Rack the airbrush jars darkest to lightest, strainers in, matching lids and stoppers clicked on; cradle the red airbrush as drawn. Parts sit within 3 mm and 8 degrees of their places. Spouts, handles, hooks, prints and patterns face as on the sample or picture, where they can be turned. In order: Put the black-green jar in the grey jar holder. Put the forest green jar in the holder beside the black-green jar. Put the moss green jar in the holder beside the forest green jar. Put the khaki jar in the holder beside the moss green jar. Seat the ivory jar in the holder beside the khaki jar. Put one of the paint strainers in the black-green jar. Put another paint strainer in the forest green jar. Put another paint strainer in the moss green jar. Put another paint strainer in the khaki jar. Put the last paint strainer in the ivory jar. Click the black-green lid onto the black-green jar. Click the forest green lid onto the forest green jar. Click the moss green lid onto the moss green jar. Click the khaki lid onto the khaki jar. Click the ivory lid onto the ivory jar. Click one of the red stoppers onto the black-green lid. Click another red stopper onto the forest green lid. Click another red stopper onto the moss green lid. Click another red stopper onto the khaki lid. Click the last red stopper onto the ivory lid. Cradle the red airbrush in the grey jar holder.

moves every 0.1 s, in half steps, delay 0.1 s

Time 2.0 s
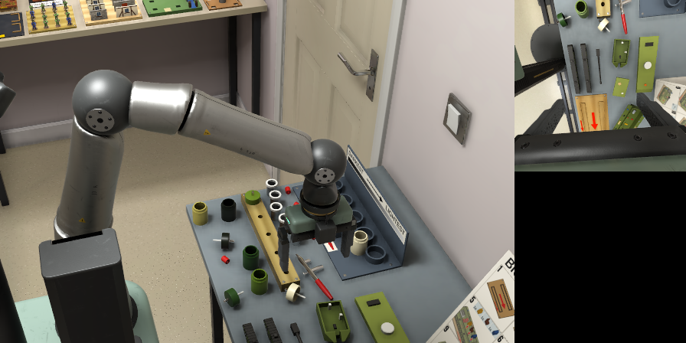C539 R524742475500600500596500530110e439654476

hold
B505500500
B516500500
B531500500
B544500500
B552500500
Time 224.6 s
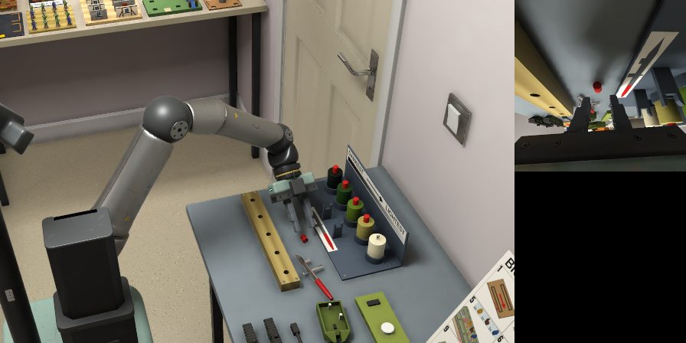C539 R528805561529571436591500541029e451715551

hold
R498504499
R497512497
R498518495500502500500
R499524496
R499524497
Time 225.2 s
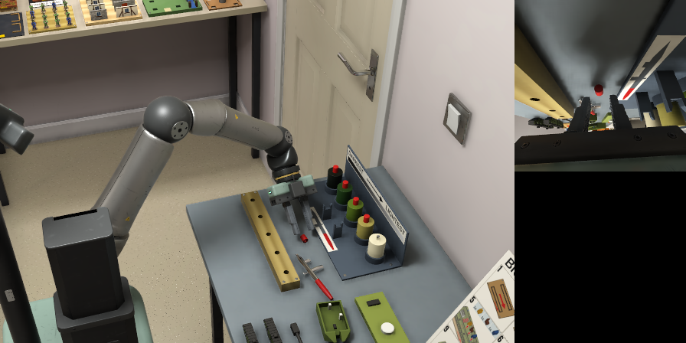C539 R528807560529571436591500541029e451716551

R498516499e509506499
R500508500
hold
hold
R500500500500500500478
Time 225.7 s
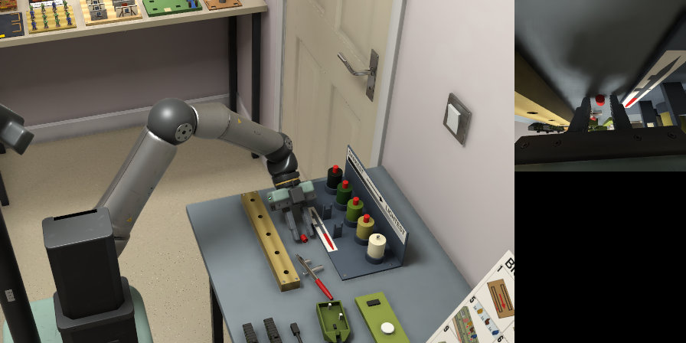C539 R528811560528571435591500540029e453717552

hold
hold
hold
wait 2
R503486499504504501500
R506472496509510503500
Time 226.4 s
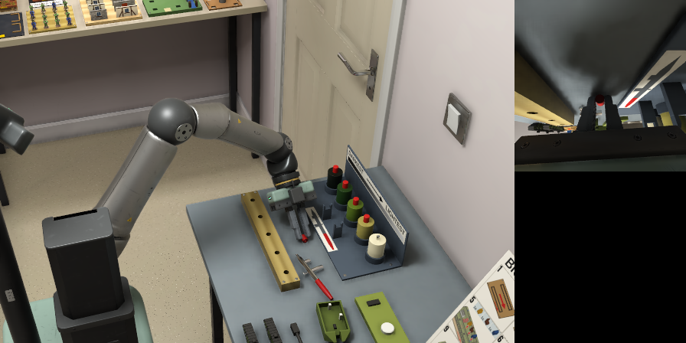C539 R528810560528571436592500540013e453717552

R513474492521524507500
R521484488531536509500
R525488488537540509500
R525486488538540507500
R527488488539542503500
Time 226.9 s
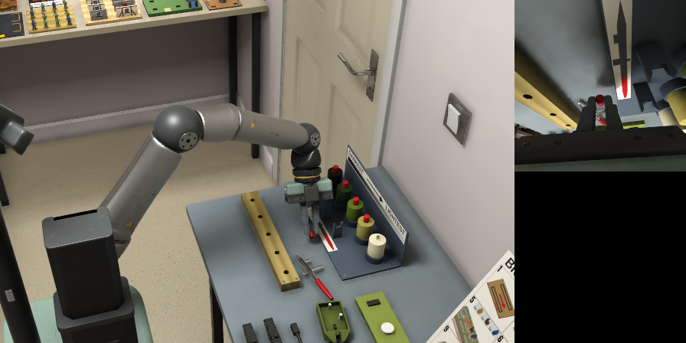C539 R533805557506587451599500512013e457717545

R529488489539542499500
R530486491539540497500
R532484492538540494500
R533484490537542490500
R536482489537542485500
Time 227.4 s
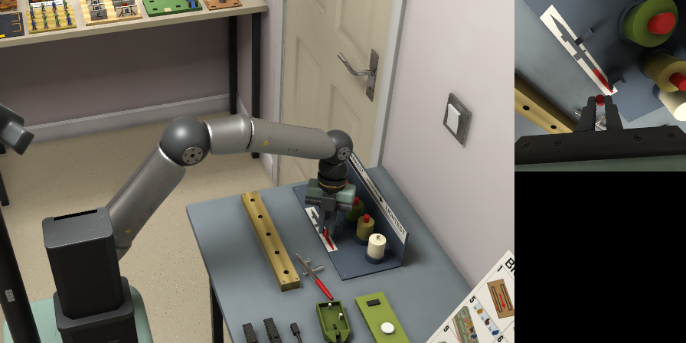C539 R541801555496599486596500472013e462717534

R537482490536540483500
R537482490534540482500
R538480488532540480500
R541478487531542477500
R541480487530542474500
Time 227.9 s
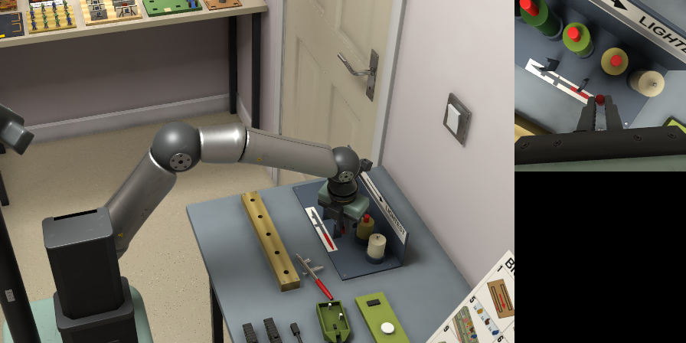C539 R552795552515597518578500437013e459713524

R541478485527540471500
R542476483524540468500
R543478481522542467500
R543478479518542466500
R541480480514538467500
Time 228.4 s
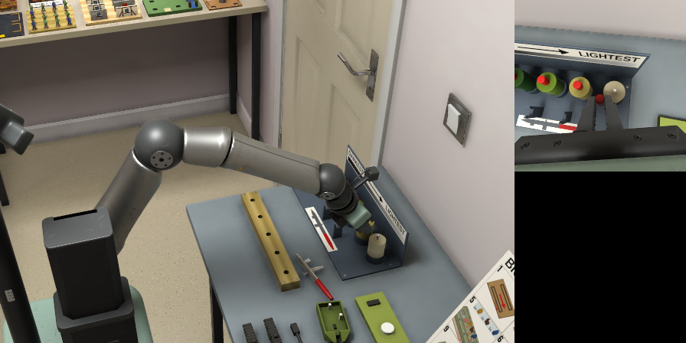C539 R564789547551582527546500411013e451708520

R528494486510526476500
R516510491505516485500
R508510496
hold
hold
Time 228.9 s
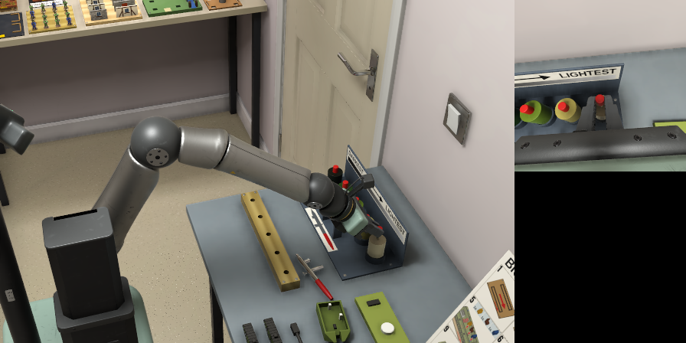C539 R569789544568571521529500404013e449707520

R500506500
R498512499
R498518499
R500518500
R500518500
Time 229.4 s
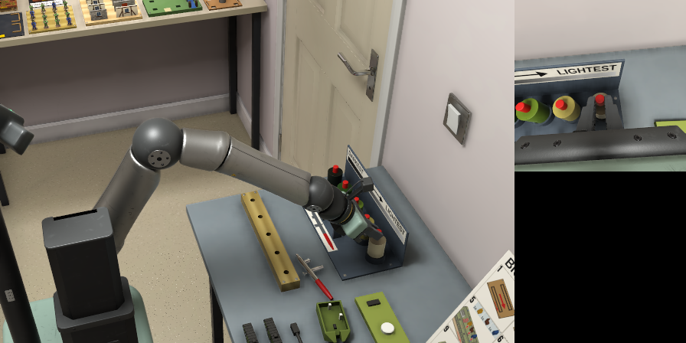C539 R569792544568571521530500404013e450708520

R500516500
R500510500
R500510500
hold
hold
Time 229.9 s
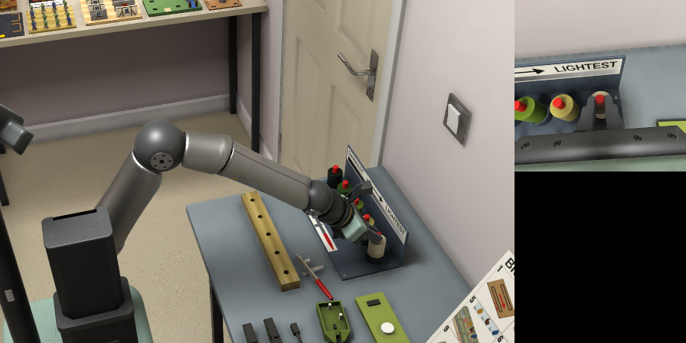C539 R569794544568570521530500405013e451708519

R500506500
R500502500499500502511
R500500500
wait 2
R500498500
R500490500
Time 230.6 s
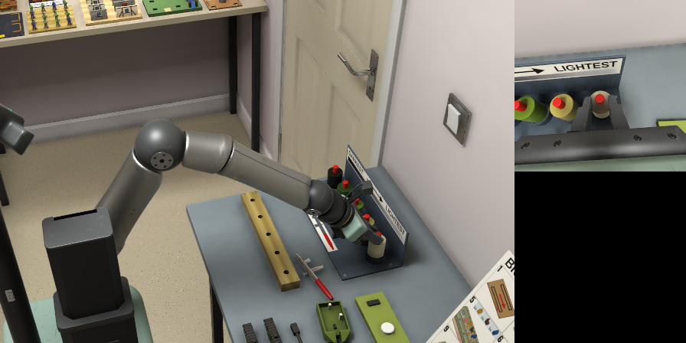C539 R569794544568571521530500405024e451708519

R500480500
R500474500
R502474501
R508484503
R513496505500500500476
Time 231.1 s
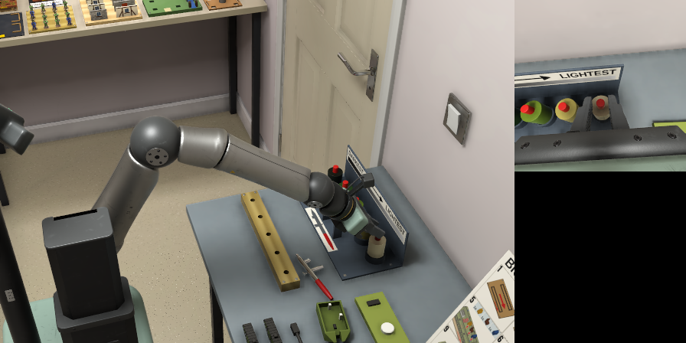C539 R569788544568570521530500405024e449707520

R509504503
R502506501
R500508500
R500510500
R500512500
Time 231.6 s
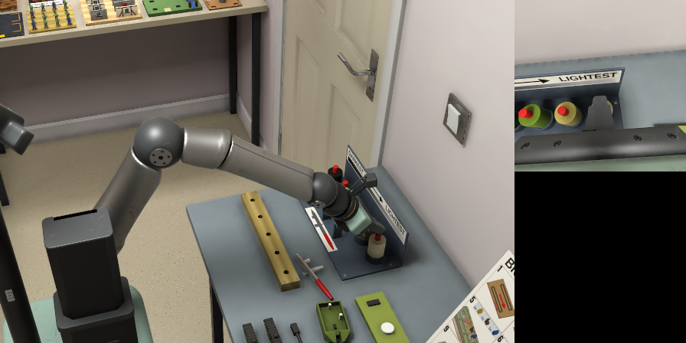C539 R571789545568571521530500405000e451708521

R500516500
R500522500499500502500
R498530499501500504500
R498538499500500506500
R498544499
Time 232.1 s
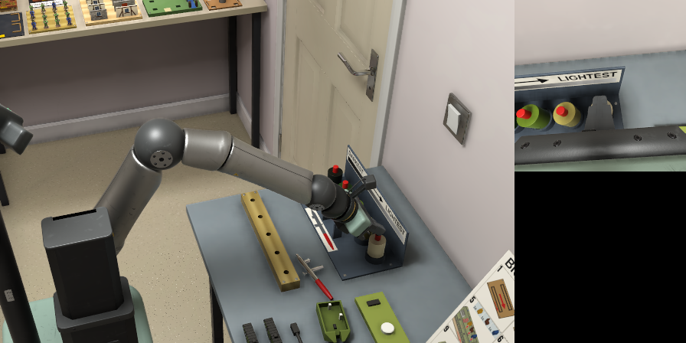C539 R571790544569569521529500404000e451708520

R499546502
R497550501
hold
hold
hold
R497532501
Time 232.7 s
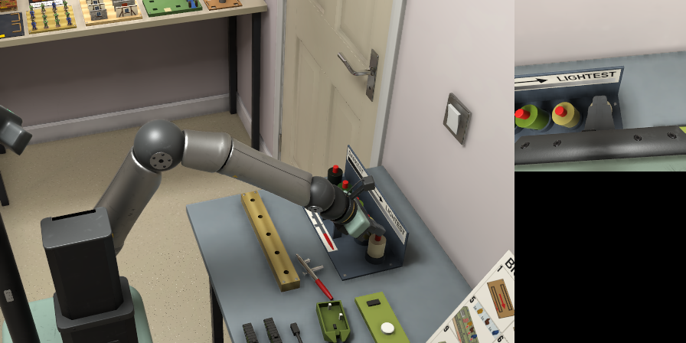C539 R571790544570568521529499404000e451708519

R497514503499498510500
R501504503
R502494501499500504500
R498482499499496502500
R490476499498488506500
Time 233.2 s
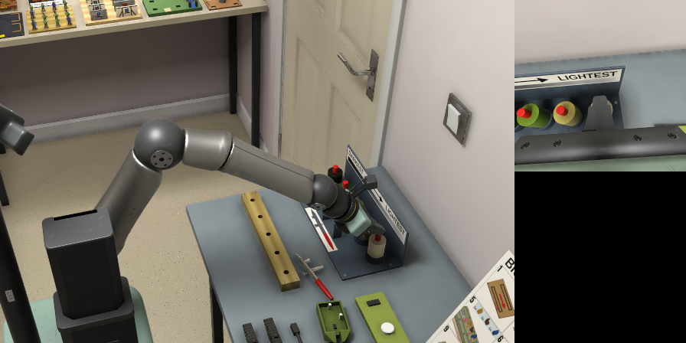C539 R571790545568570521530500405000e451708521

R477492492495474513500
R465512492492456518528
R458522487489448519500e514508452
R458524487487446519500e518510460
R457522485483446518500e520512473
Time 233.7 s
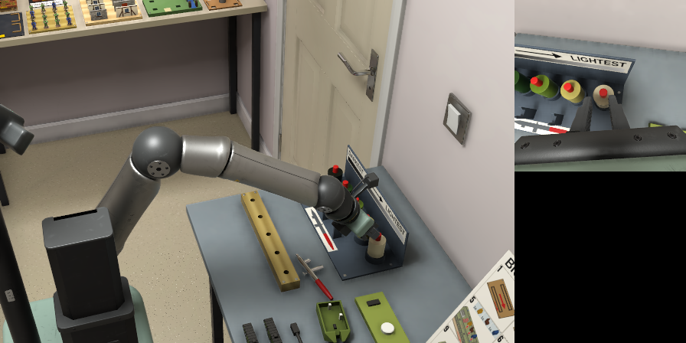C539 R564789543550579535557500418028e451708512

R457524485481446517500
R457524483481448517500
R455524482480448514500
R458522481478446509500
R458522479477446507500
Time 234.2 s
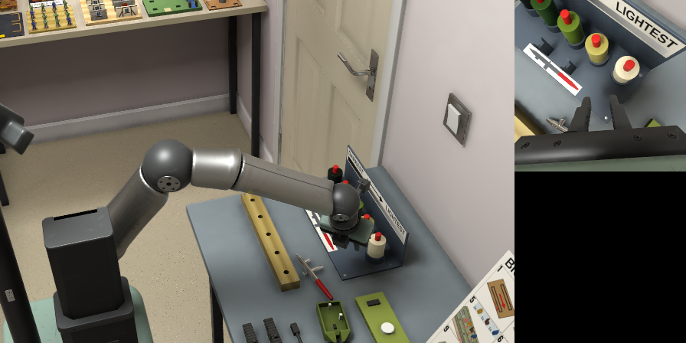C539 R551796538518591537590500457028e456711507

R461522478477448507500
R461522478475448504500
R461522478477448500500
R461520478475448498500
R464520477476448496500
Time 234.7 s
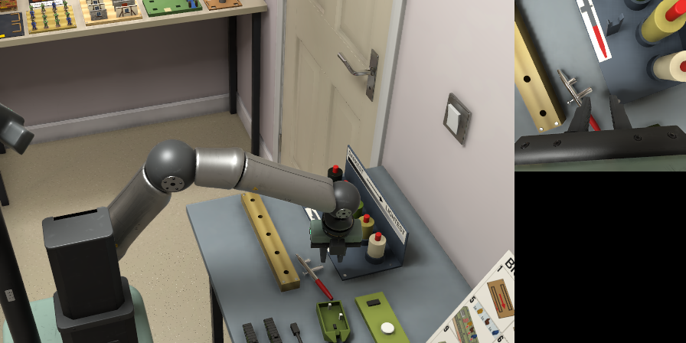C539 R540802532499598519600499508028e457712509

R469518479479450495500
R478514484483462494500
R484510490489474496500
R493504495494488498500
hold
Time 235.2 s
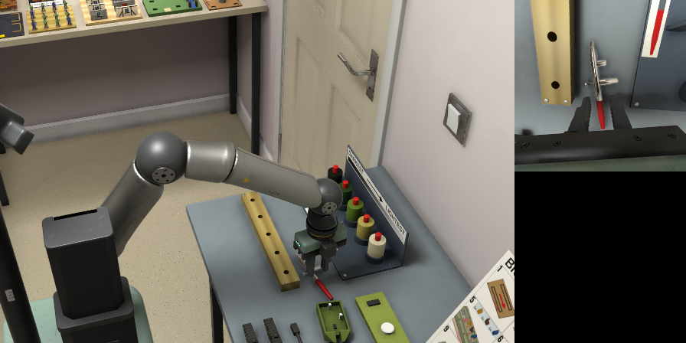C539 R533806527500600501589500546028e453709511

R500500500500500500500
hold
R500502500
R500506500
R500512500
R500522500500502500500
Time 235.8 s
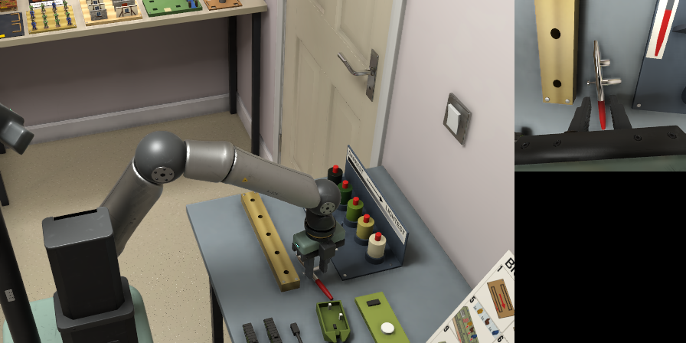C539 R532807527500600500588500548028e452709511

R500528500
R500524500
R500516500
R500508500
hold
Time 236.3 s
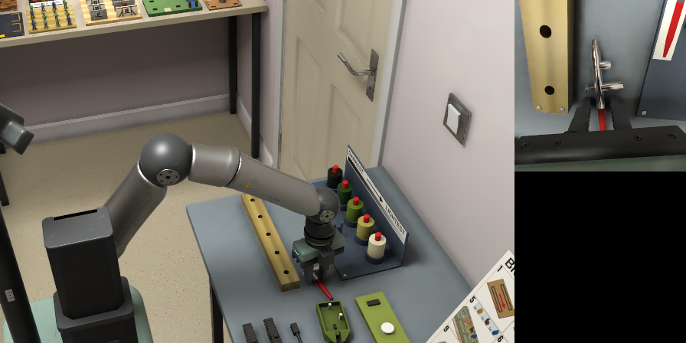C539 R532813527500600500588500547028e455710511

R500500500500500500480
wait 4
R500500500500500500496
hold
hold
R500488500
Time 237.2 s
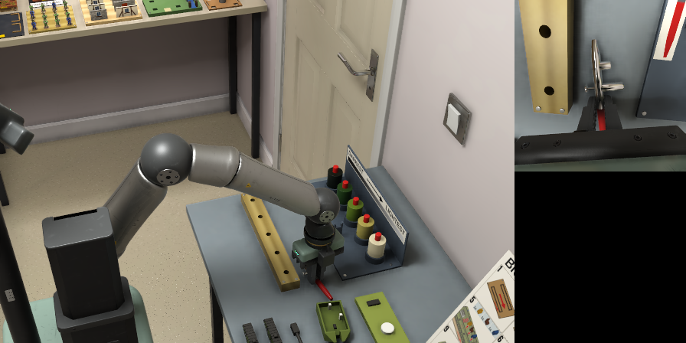C539 R532813527500600500588500547011e455710511

R500474500e490494492
R500456500
R503440503
R506438519499502504500
R510448533497506508500
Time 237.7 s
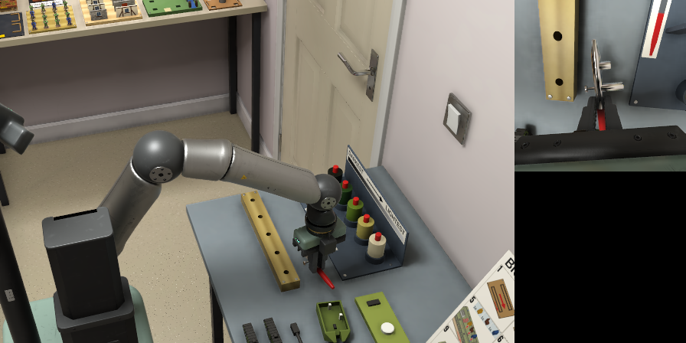C539 R533801528500600500588500547011e452708510

R517462555494508513500
R523474574492510516500
R531488593491512520500
R534496605490512524500
R534500609491512525500
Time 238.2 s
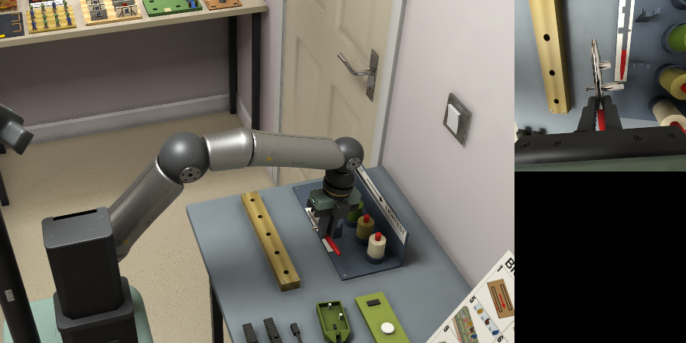C539 R539793547484599493591517538011e462715519

R532500604492514523500
R524510576494510517500
R514522545497506509500
R506514519501504504500
hold
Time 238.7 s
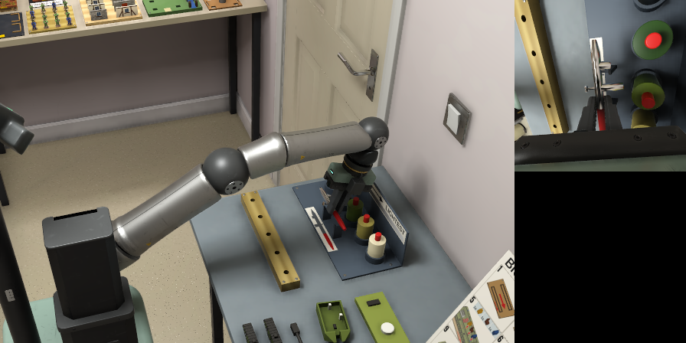C539 R545796568468594490590534528011e481738536

hold
hold
R500502500
R500506500
R501510498
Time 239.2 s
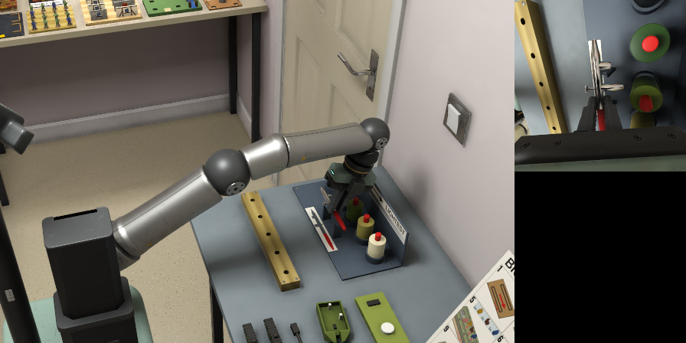C539 R545797568467594490590534528011e482739537

R501512498
R500514500
R500514500
R500512500
R500510500
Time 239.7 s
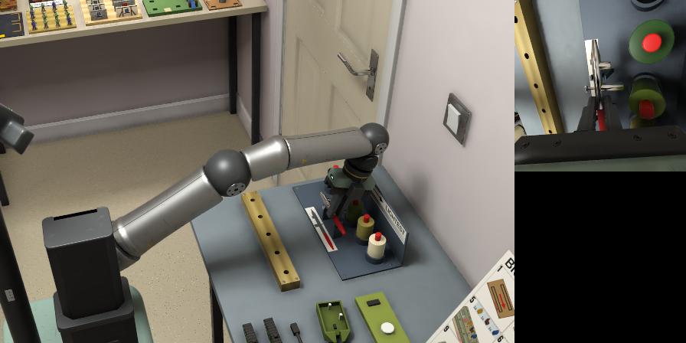C539 R545800568467594490590534528011e482739536

R502508501
R500504500
hold
hold
hold
R500502500500500500513
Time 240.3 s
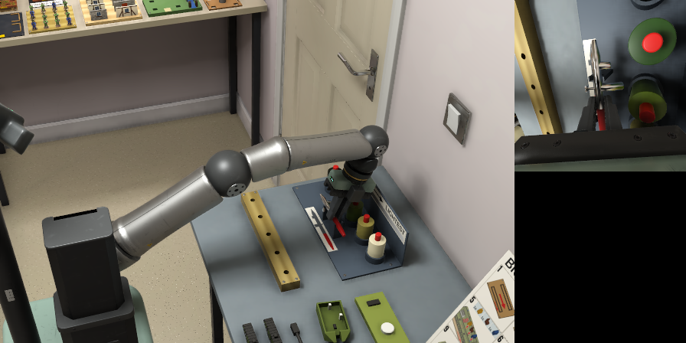C539 R545802568467594490590534528011e483740536

hold
hold
hold
R502494501
R504486501
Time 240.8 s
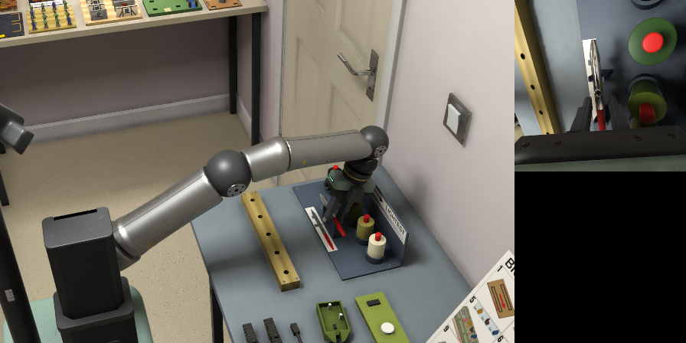C539 R545802568467594490590534528024e483740536

R505480504501500496500
R504472508503500486500
R499470515507500475522
R493476521511500463500
R490484518511500462500e433418468
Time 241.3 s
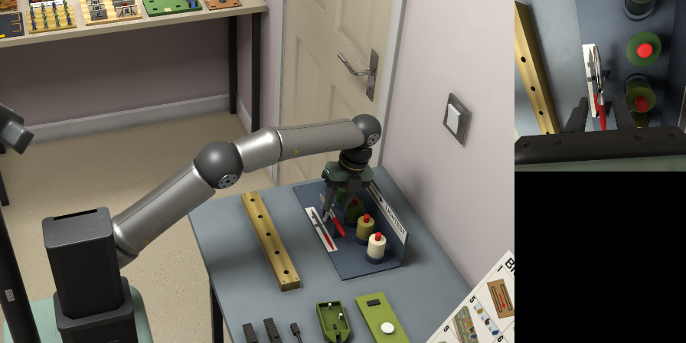C539 R546796571481598494594520529046e478733535

R490488511510500472500e446442473
R495494507506500483500
hold
hold
hold
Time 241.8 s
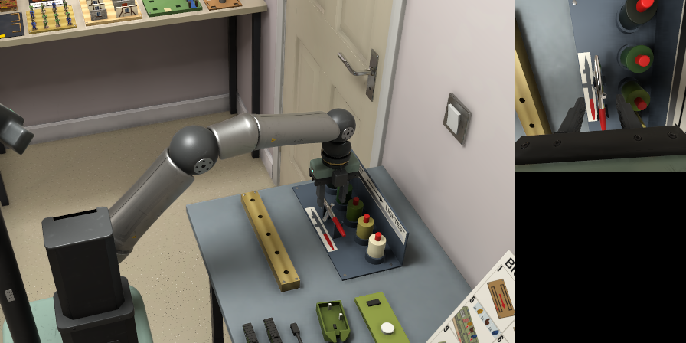C539 R544793573500600500596500529046e466720531

hold
R498508499500498500488
R496520499
R496532499
R498540499
R500544500
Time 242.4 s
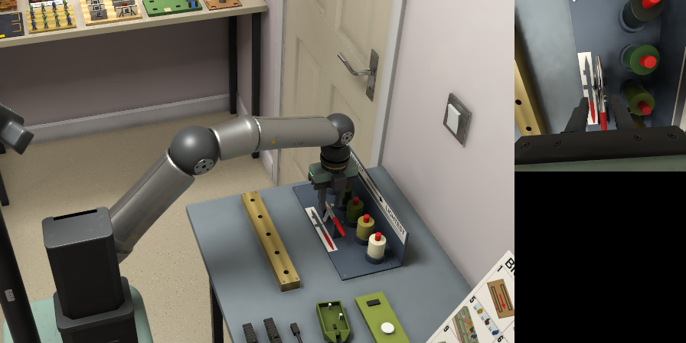C539 R544796573500600500595500530034e466720530

R500542500
R500532500
R499520502
R499508502
R500502500500500500474
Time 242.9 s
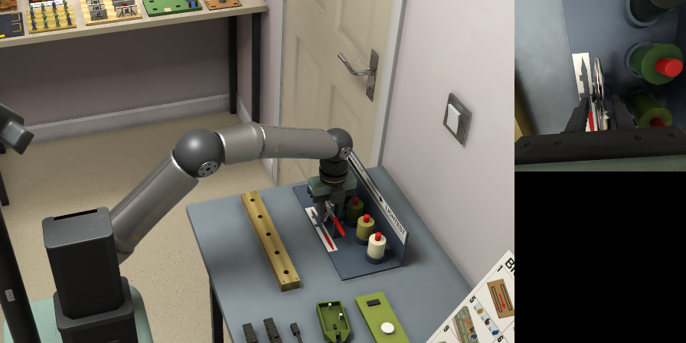C539 R544807573500600500595500530034e468722531

R502500501
R504500501
R500502500
hold
R502500501500500500496
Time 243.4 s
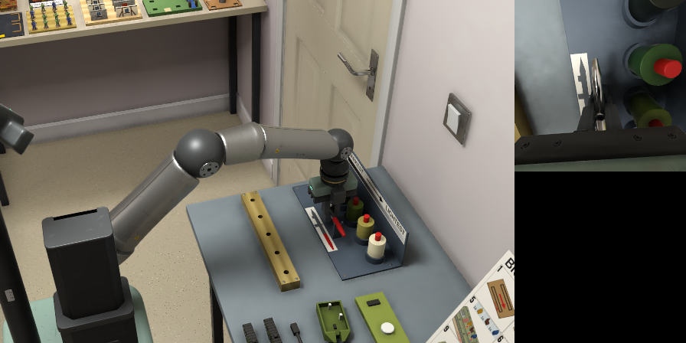C539 R544807573500600500595500530011e469722531

R502500501499500502500
R500500500499500504500
R500500500498500506500
hold
R500502500499500502500
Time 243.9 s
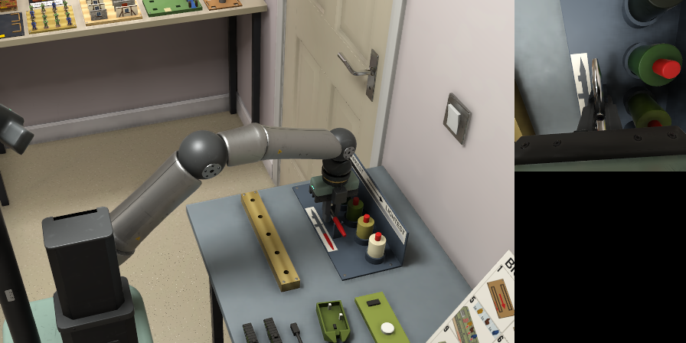C539 R544807573497600499595504530011e470724532

hold
R500502500500500500513
hold
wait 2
R499498502
R499492502
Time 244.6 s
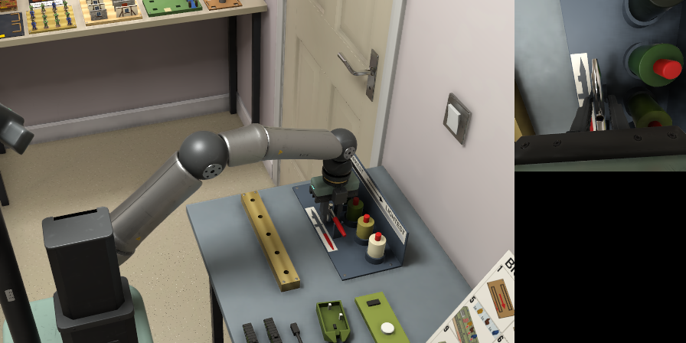C539 R544808573496600499595504530024e470724532

R500484500
R500470500
R500458500
R500454500
R500456500
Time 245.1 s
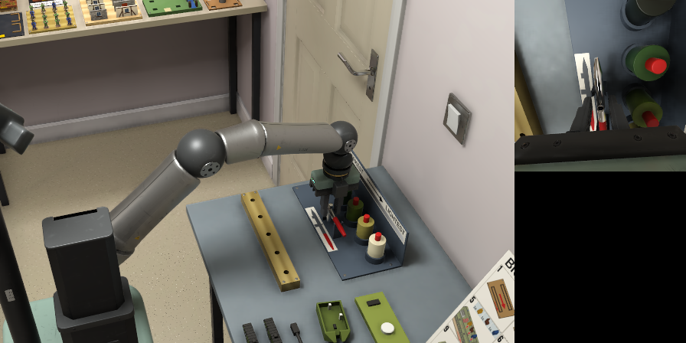C539 R544801573497600499595504530024e469722532

R500466500
R500480500
R502492501
R500498500
hold
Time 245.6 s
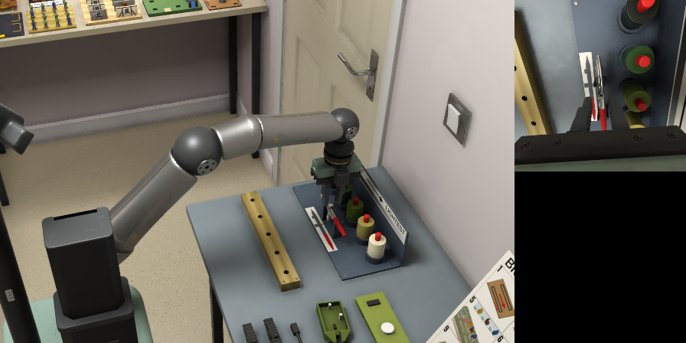C539 R544793573496600499595504530024e468721532

R500500500
R500498500
R500488500
R498474499500502500540
R484456497500510500540
R469442491500518500540
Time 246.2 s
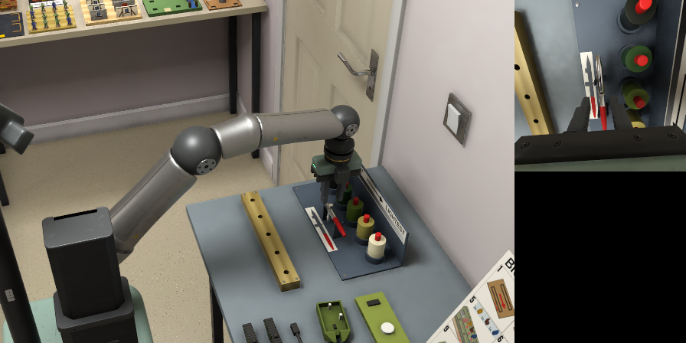C539 R544790573496600499596504529045e467721532

R448436484501528498526
R433440479501538498500
R428438477501542498500
R429440478501540498500
R429442478499540497500
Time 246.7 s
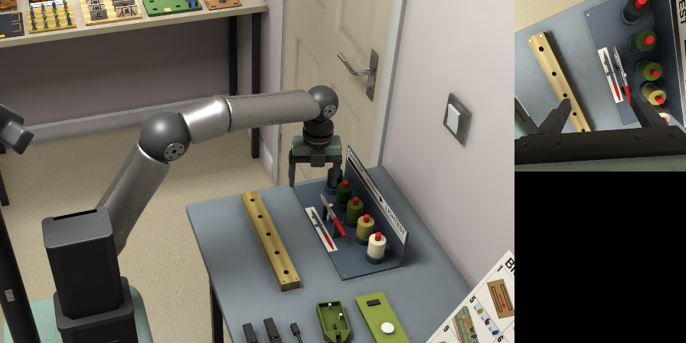C539 R530774569498600500600502500090e450708528

R433446479499538497500
R450460485500528500500
R468474489500518500500
R485490495
R496496499500502500500
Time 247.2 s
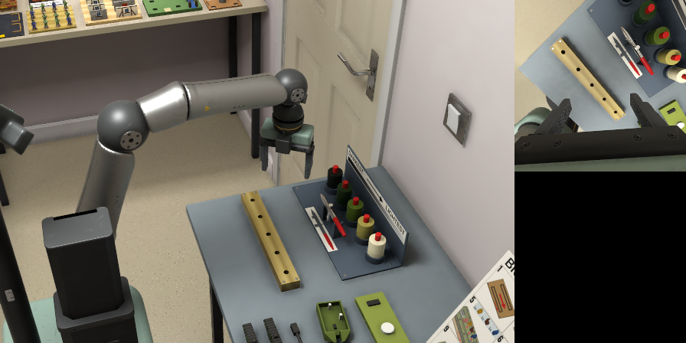C539 R514761564500600500596500470090e433700524

hold
R500500500
hold
hold
hold
